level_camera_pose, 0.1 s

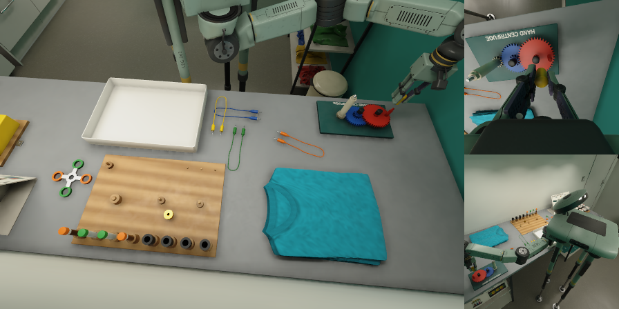R 576 563 493, -2 100 0, 97 2 -22, 20. Base. Camera 720, 0 90 44, 100 0 0
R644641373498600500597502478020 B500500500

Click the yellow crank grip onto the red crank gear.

R650645375500600500597500478000
